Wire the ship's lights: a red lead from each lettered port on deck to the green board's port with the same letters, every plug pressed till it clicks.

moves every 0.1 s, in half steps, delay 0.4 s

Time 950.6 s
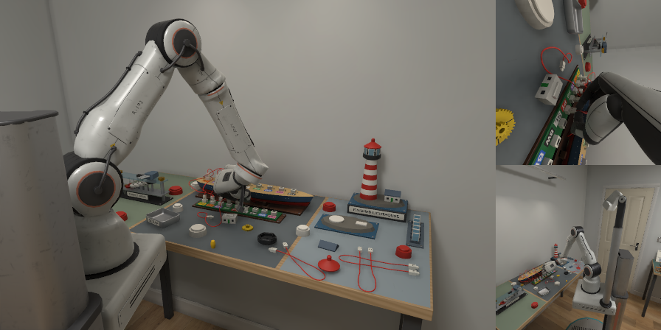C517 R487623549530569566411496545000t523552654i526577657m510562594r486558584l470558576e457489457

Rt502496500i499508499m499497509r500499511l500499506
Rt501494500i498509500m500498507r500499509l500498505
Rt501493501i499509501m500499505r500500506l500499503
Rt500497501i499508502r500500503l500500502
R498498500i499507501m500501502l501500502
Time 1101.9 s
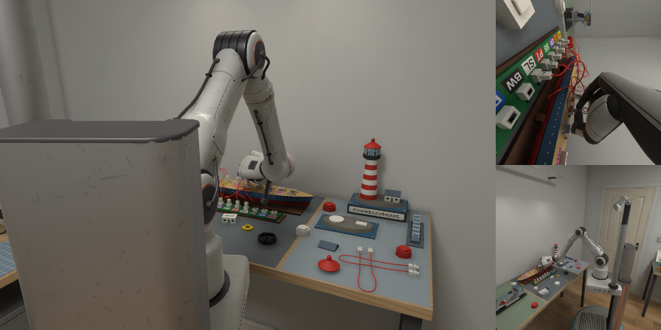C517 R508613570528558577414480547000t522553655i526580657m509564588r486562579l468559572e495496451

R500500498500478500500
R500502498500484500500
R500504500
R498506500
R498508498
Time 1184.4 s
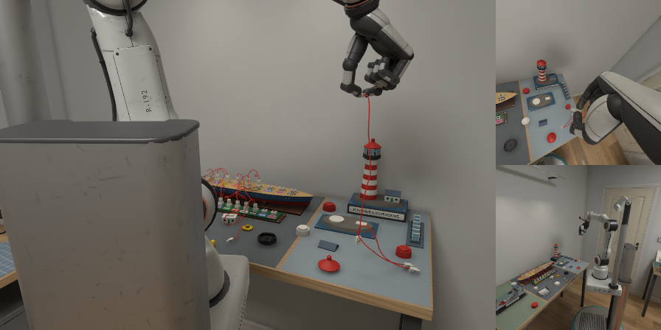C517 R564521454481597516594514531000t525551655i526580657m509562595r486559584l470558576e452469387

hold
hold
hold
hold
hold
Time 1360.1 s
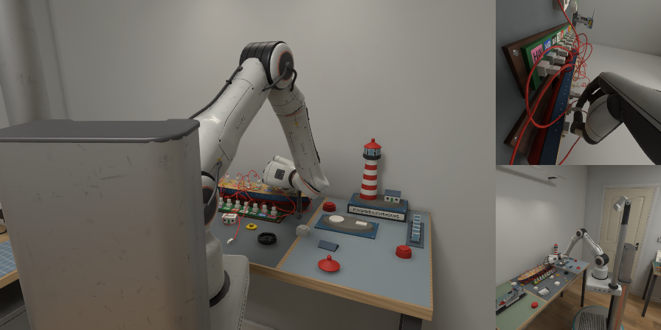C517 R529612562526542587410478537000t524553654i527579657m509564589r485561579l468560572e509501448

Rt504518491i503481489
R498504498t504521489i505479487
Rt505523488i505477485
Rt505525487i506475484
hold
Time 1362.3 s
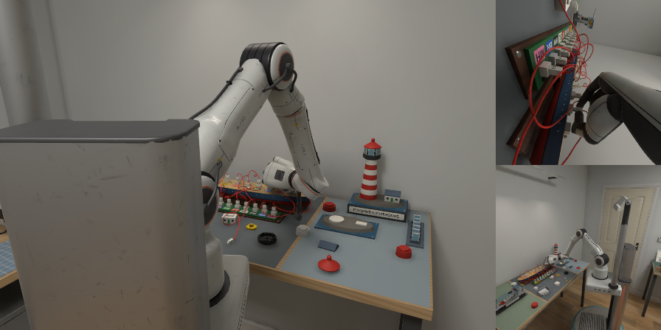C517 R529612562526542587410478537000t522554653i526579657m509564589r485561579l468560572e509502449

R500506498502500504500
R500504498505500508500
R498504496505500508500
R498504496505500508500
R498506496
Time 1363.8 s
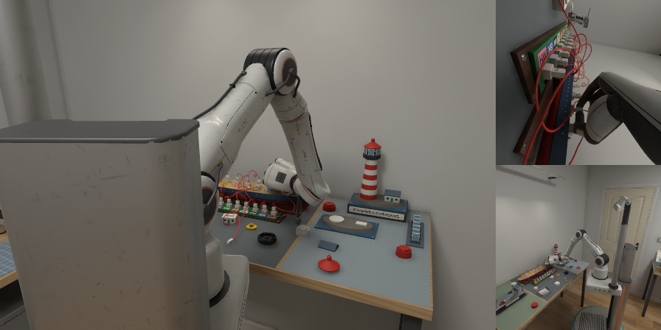C517 R529613562524540589411472536000t520555653i526580657m509564589r485561579l468560572e511505450

hold
R498498498
Rt506520490i505478487m500500499
Rt506516493i504482490m500501498r500502498l500501499
Rt505512495i503486492m500501497l500501498
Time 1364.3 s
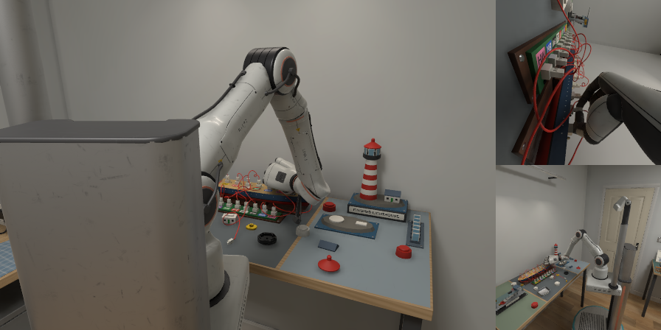C517 R529613562524540588411472537000t521554653i526579657m509564589r485561579l468560572e511504450

R500500498498500500500m500500499r500501499l501500499
R500502500494500502500t505515493i504484490m500499501r500499501l501499501
R500502500488498505500t505518492i504481489m500499502
R500504500481498510500t505520490i501479487
R502504500475498510500t506522489i501477485m500500501
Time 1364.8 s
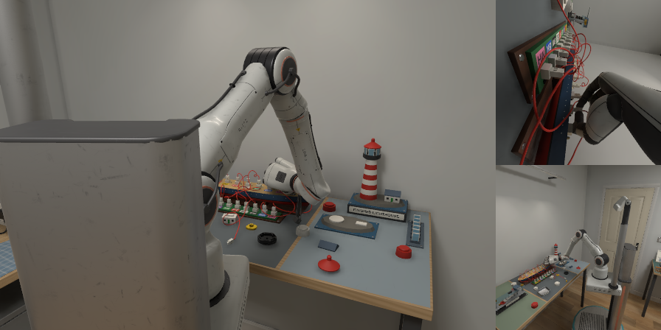C517 R529613562524540588411472537000t522553653i526579657m509565587r486563578l468561571e511504450

R500500500473498510500t507524487i505475483
R500500500473500510500
R500500498475500510500i505475484
R500500496481500510500
R500500496485500507500
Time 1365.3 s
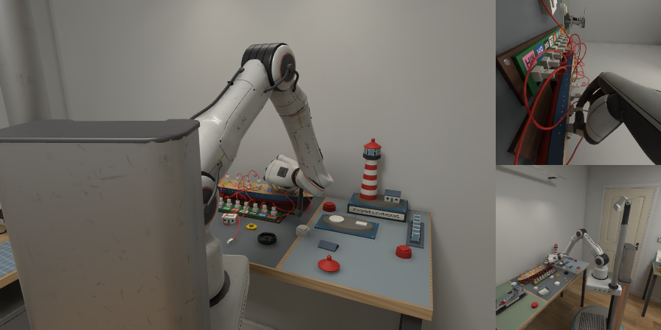C517 R529613562519553583412472539000t521554653i526580657m509564588r486561579l468560571e510502448

R500500496490500503500
hold
hold
R498502494
R497504492
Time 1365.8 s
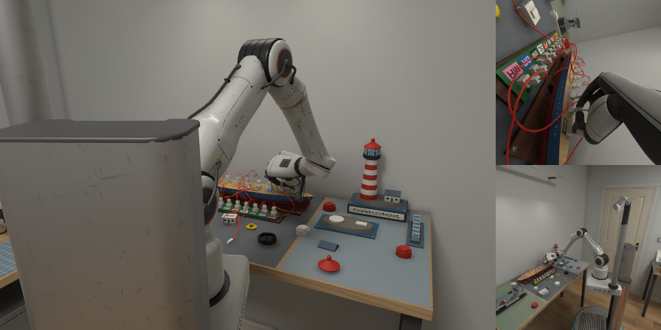C517 R529614562513570570415472544000t520555653i526580657m509564588r486561579l468560571e508500448

R495504492
R495504490
R495504490
R495504490
hold
hold
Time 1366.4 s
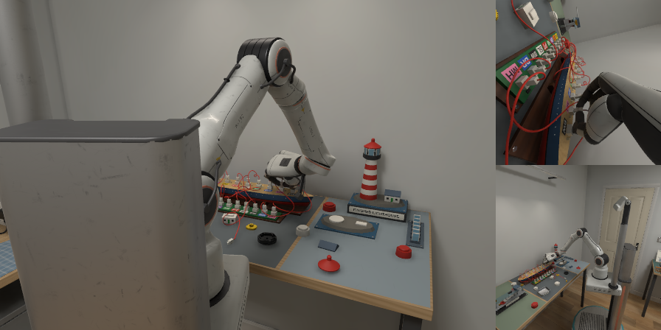C517 R529614562514571569415473545000t520555653i526579657m509564588r486561579l468560571e508500448

R497504492506500496500
R498504494511498489500
R498502494513498487500
R498502494513500487500
hold
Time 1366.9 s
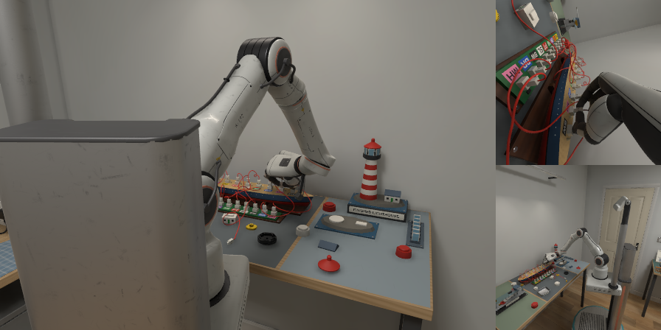C517 R529614561514570570415473544000t520555653i526579657m509564588r486561579l468560571e508500447

R500502494504500498500
hold
hold
R500500496
R500498498
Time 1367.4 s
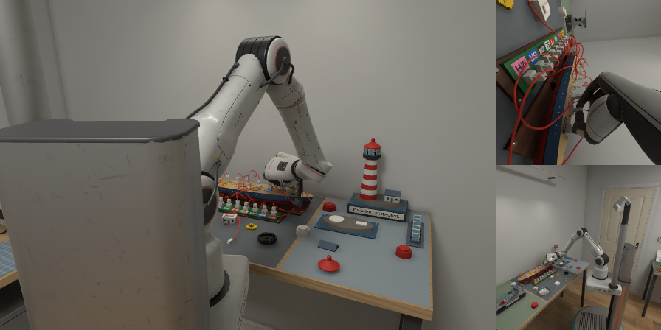C517 R529614562520562576412477542000t520555653i526579657m509564588r486561579l468560571e508499447

R500496498500500502500
hold
R500496496502500502500
R498498498502500502500
R498498498500500502500
hold
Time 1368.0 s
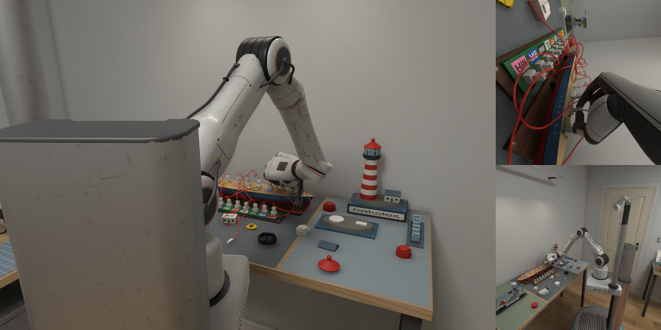C517 R529613562519562576412476542000t520554653i526579657m509564588r486561579l468560571e508499447

hold
R496500496506500498500
R496500496512500495500
hold
R498502496
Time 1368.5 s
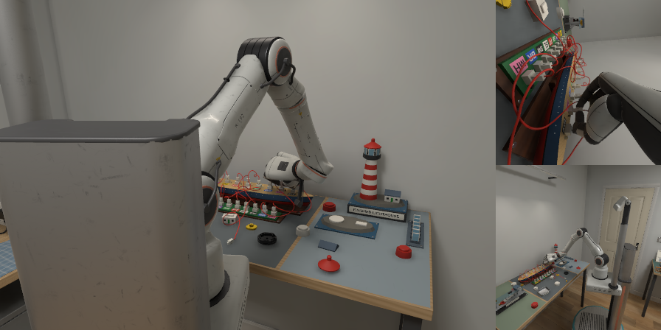C517 R529613562518562577413475541000t520554653i526579657m509564588r486561579l468560571e508499447

R498504496502500500500
hold
R498504496
R498506496
hold
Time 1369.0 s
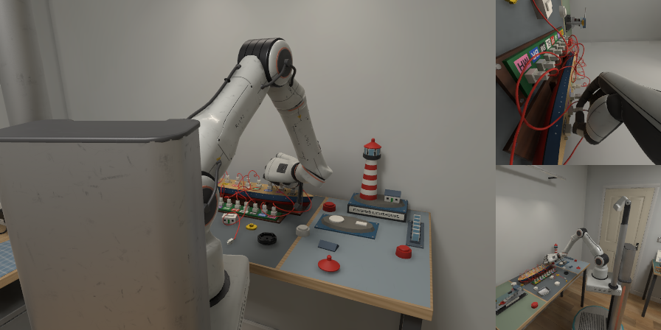C517 R529613562520557580412475540000t520554653i526579657m509564588r486561579l468560571e508500448

hold
R496504496498500496500
R496504496498500494500
R496506496498500494500
R498506496498500494500
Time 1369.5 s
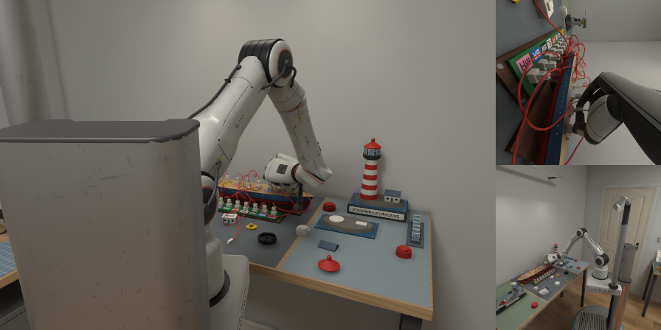C517 R529613562520557580412474540000t520555652i526579657m509564588r486561579l468560571e509500448

R498506496498500496500
hold
hold
R498506496500500500500
R498508496500500502500
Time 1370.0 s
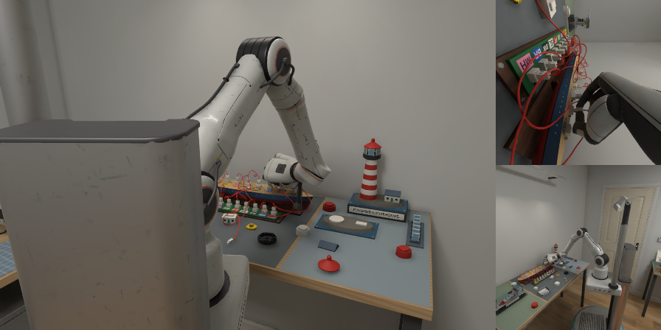C517 R529613562522557579411479540000t520555653i526579657m509564588r486561579l468560571e508499447

R498508496500500504500
R498510494
R498512494
R498514494
R498514494500500500500
hold
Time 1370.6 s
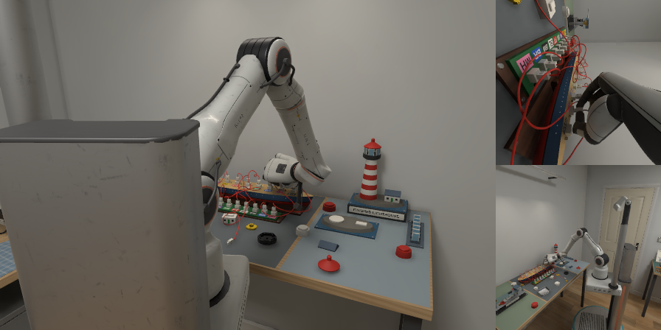C517 R529614562521557579411477540000t520555652i526579657m509564588r486561579l468560571e508500448

hold
R498506496t509521490i505477486m500500502r500499501l501499502
R498500498t507511496i503487492m500499507r500498506l501500504
R498500498t506499501i501499498m500499508r500497511l501497509
Rt505495502i499504500m500499508r500497511l501498506
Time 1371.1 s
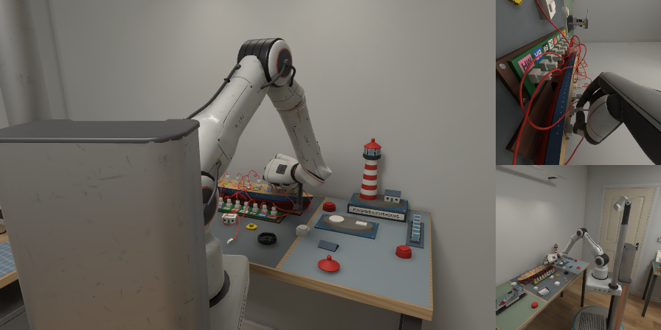C517 R529614561520557579411476540000t519555652i526580657m509564588r486561579l468560571e508500448

Ri499504500m500500509l500499504
Rt503497501i498504500m500501505r500500503l500500502
R498498498500500496500m500500503r500500502l500500502
R496494498498500494500t503498501i499503500m500500502r500500502l501500502
R496492498497500492500i499503501l501500502
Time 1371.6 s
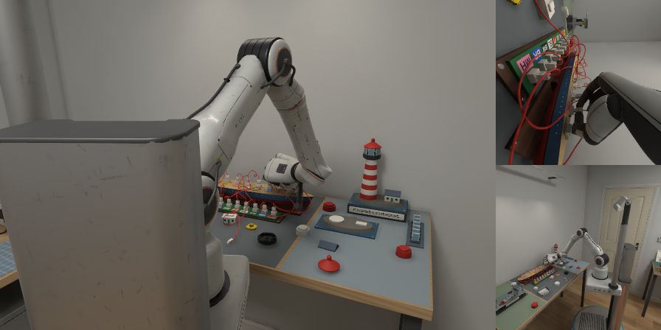C517 R529614561521558579411476540000t523551654i526581656m509563597r486558590l469557580e508500447

R498492498497502492500m500499502l501499502
Rt499501500
R500496500500500498500i500500501
Ri500499500l500499501
hold
